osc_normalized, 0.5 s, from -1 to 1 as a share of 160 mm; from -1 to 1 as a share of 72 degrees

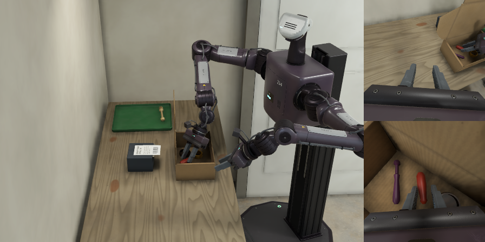R 519 -56 21, 53 23 -82, 40 -92 0, 29. L 505 284 214, 57 -51 -64, -67 -74 0, 36. Base. Camera 1085 1585 1241, -27 -82 -51, -95 32 -1

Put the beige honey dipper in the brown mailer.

[-0.030, -0.004, 0.391, 0.000, 0.000, 0.000, 0.47, 0.000, 0.000, 0.000, 0.000, 0.000, 0.000, 0.35, 0.000, 0.000, 0.000]
